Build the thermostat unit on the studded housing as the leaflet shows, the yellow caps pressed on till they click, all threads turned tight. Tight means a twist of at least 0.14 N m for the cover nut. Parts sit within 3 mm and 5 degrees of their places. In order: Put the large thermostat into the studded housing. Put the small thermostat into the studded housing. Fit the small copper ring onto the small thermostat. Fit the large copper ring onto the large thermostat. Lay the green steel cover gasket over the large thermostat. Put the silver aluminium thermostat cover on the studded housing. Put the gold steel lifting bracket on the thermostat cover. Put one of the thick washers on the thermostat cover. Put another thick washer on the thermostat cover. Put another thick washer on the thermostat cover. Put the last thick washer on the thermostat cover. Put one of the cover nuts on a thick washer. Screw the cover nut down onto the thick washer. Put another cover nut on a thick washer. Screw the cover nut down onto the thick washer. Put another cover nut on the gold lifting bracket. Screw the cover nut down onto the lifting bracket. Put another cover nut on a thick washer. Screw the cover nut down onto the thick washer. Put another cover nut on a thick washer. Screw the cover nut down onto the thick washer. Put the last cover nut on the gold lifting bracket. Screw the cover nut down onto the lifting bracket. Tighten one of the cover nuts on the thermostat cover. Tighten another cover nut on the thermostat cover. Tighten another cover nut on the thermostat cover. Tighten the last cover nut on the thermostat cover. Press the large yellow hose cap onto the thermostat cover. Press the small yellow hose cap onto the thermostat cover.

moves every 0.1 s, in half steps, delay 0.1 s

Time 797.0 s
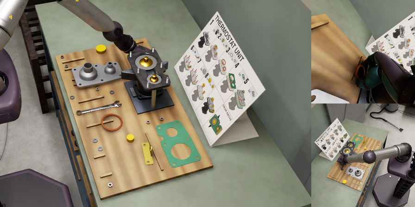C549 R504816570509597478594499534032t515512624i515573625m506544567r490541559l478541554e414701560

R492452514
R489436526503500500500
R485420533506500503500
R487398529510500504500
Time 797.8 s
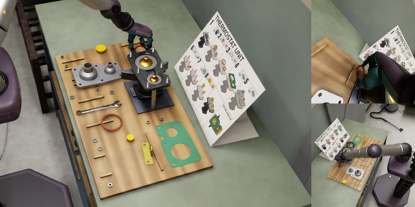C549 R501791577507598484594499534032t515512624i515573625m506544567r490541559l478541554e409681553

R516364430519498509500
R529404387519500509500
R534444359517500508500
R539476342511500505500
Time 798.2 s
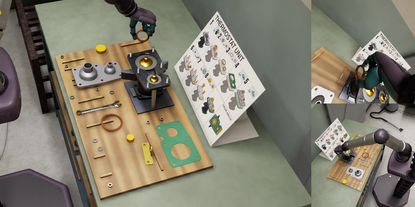C549 R503769569503600494594499535032t515512624i515573625m506544567r490541559l478541554e414661533

R538490340
R537496350504500501500
R531500365
R526508385
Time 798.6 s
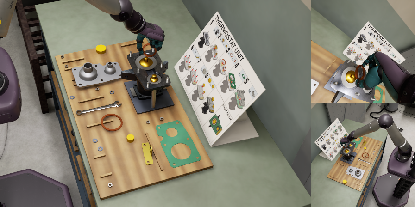C549 R510766544501600499594500535032t515512624i515573625m506544567r490541559l478541554e424654509

R521518407
R514530442
R506538470
R501530490
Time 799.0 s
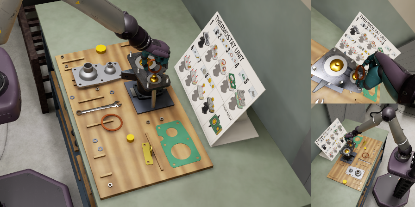C549 R514770526500600500594500535032t515512624i515573625m506544567r490541559l478541554e432654494

hold
hold
Rt499506499
hold
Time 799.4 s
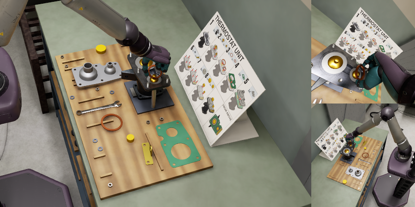C549 R514773526500600500594500535032t515512624i515573625m506544567r490541559l478541554e433655494

hold
R499504499
R499510499499498499500
R499514499
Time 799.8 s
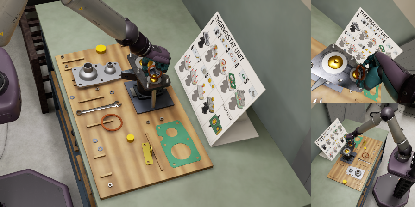C549 R514773526500600500594500534032t514512624i515573625m506544567r490541559l478541554e434656494

R497516500497500497500
R497516500497500497500
R497516500
R499514499t501506500
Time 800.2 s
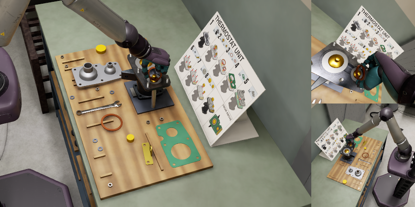C549 R514776526501600499594499535032t514512624i515573625m506544567r490541559l478541554e435657495

R499514499
R499510499
R499508499
R498502496
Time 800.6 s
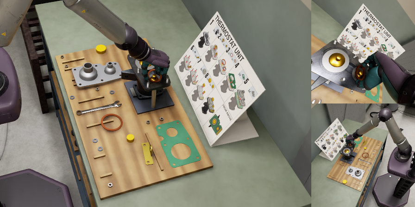C549 R514778526502600498594499535032t514512624i516573625m506544567r490541559l478541554e436658496

R500502494
R501502493
R501502493t501505500i500496500
R500502492t500502500i500499500
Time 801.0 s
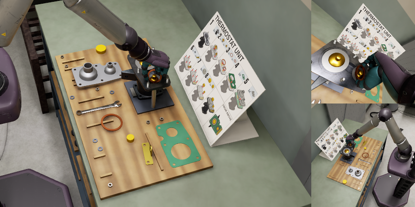C549 R514778526502600498594499535032t515511624i516573625m506544567r490541559l478541554e437658496

Rt499499500i500501500
Rt499497500i500504500
Rt499495500i500505500
Rt500493500i500512500m500499503r500500502l500499502
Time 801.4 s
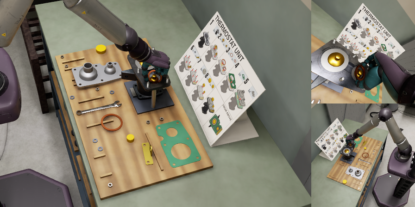C549 R515778525502600498594499535035t515510624i516575625m506544567r490541559l478541554e437658495

Rt500493500i500513500m500499505r500500503l500499504
Ri499512500m500500505r500500504
Rt500497500m500500504r500501503l501499503
Ri500499500m500500503r500500502l501499502
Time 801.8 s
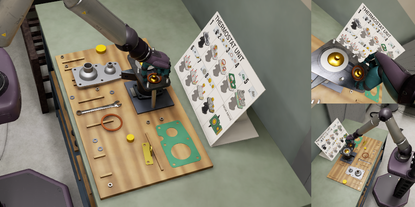C549 R515778525502600498594499535047t515505624i515590625m506544572r490541563l478540558e437658495

Ri500496500r500500502
R494502497l500500501
Rt500499500i500497500r500499501
Rt500501500r500499501
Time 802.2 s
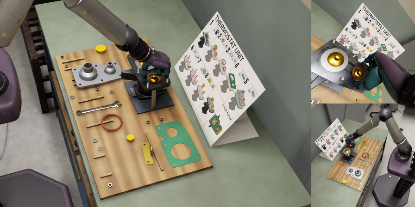C549 R515778525502600498594499535045t515505624i515586625m506543574r490541565l479539559e437658495

R496500496t501506500i501494500m500500498r500499499l500500499
R496496496t501507500m500500497r500500497l501500497
R497492497i500494500m500500497
Rt500506500i500498500m500500497r500500497
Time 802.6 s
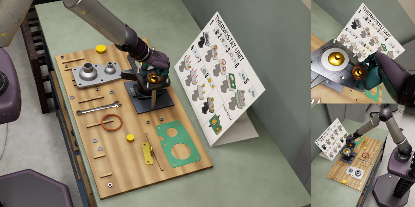C549 R514778525502600498594499535036t515511624i516580625m506544571r490541563l479539557e436658495

Rt500498500i500505500m500500503r500500502l500500502
Ri500506500l500500502
hold
Rr499500502l500500501
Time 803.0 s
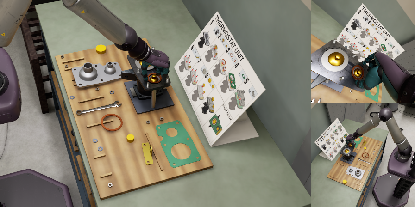C549 R514778525502600498594499535040t515509624i515585625m506543574r490540565l479539559e436657495

Rl500500501
R499478499500496500500t500488500i500511500r500500501
R497444497500488503500t500484500i500514500
R480424486500474508500i500513500
R445430468499458518500e464468392
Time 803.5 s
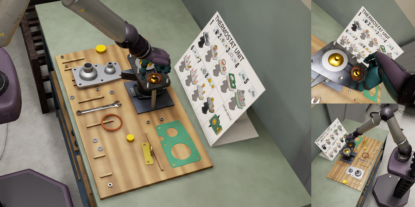C549 R514773525501600498592500539059t515497625i515597626m506543574r490540566l479539559e435656493

R415454447499444527500e469480372
R396480441501432537500
R395504439505426538500
R401530445511424535500
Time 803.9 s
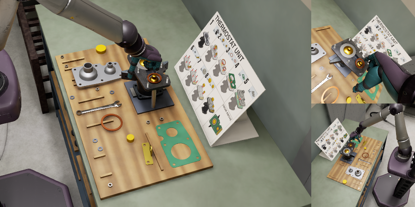C549 R498766516484599495571515569064t515493624i515600625m506544574r490540566l479539559e429652470

R414556452515424528500
R430580461520424516500
R444598469523422505500
R453612475524422492500
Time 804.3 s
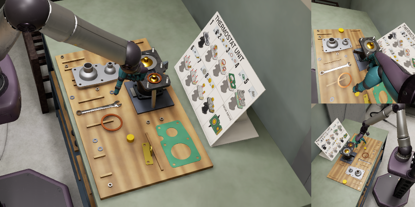C549 R485778509475597494533514593064t515493624i515600625m506544574r490540566l479539559e437664453

R457622479524424484500
R458630480522428480500
R463630481516436483500
R467618485510450487500
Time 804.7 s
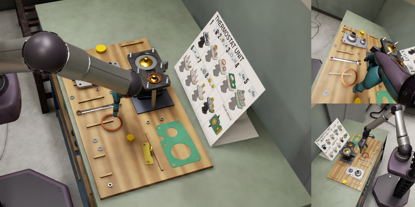C549 R479799506486599498492500600064t515493624i515600625m506544574r490540566l479539559e446684439

R476594491503466494500
R486556495
R491526497
hold
